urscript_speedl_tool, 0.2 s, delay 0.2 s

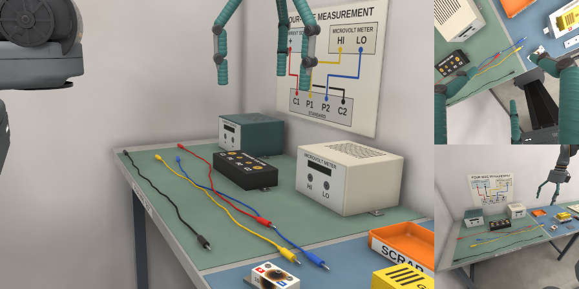R 81 56 617, 1 100 9, 59 6 -80, 128. Base. Camera 333, 0 24 97, 100 0 0

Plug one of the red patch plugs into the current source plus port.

speedl(in_tool([0.000, 0.000, 0.000, 0.00, 0.00, 0.00]), a=5)
rq_move(0)
set_base([0.000, 0.014, 0.09])
